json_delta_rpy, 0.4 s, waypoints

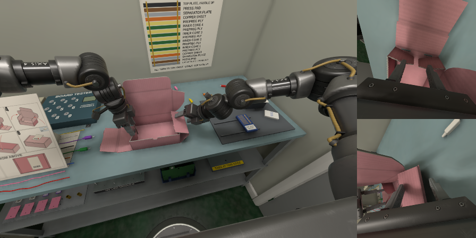R 563 -115 69, 49 52 -70, 1 -81 -59, 65. L 543 122 72, 1 -14 -99, 100 2 1, 53. Base. Head -10 47. Camera 126 -16 542, 67 -12 -73, -17 -98 0

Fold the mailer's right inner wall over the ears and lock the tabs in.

{"right": {"position": {"x": -0.2, "y": 44.7, "z": 6.0}, "rotation": {"roll": -8.7, "pitch": 0.0, "yaw": 0.0}, "grip": 0.51}, "left": {"position": {"x": 0.2, "y": 1.3, "z": -9.6}, "rotation": {"roll": 0.2, "pitch": 0.4, "yaw": -0.1}, "grip": 0.49}, "base": {"forward": 0.1, "left": 0.0, "turn_left": 0.0}}
